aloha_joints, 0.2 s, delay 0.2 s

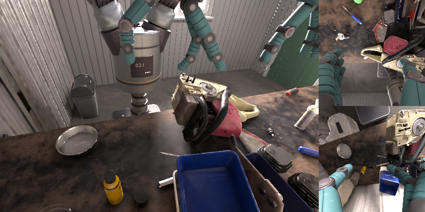R joints -22 36 -2 89 -26 67 -42, 697 -57 363, 0 -11 -99, 27 96 -11, 125, tips 0 -85 232, 37 164 206, 0 68 234, -37 164 206. L joints 1 30 -15 80 -13 67 81, 728 424 363, 0 0 -100, 0 -100 0, 202, tips 0 120 232, 37 -117 234, 0 -117 234, -37 -117 234. Torso joints 225. Camera 1110 -194 533, -75 26 -61, 30 95 4
[0.022, 0.527, -0.260, 1.389, -0.224, 1.162, 1.410, 1.00, 0.000, 0.120, 0.232, 0.037, -0.117, 0.234, 0.000, -0.117, 0.234, -0.037, -0.117, 0.234, -0.377, 0.623, -0.034, 1.547, -0.450, 1.172, -0.727, 0.62, 0.000, -0.085, 0.232, 0.037, 0.164, 0.206, 0.000, 0.068, 0.234, -0.037, 0.164, 0.206, 0.225]

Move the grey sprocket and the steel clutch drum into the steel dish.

[0.019, 0.528, -0.261, 1.389, -0.228, 1.161, 1.412, 1.00, 0.000, 0.120, 0.232, 0.037, -0.117, 0.234, 0.000, -0.117, 0.234, -0.037, -0.117, 0.234, -0.515, 0.711, -0.055, 1.506, -0.442, 1.209, -0.467, 0.46, 0.000, -0.070, 0.232, 0.037, 0.164, 0.207, 0.000, 0.048, 0.232, -0.037, 0.164, 0.207, 0.225]
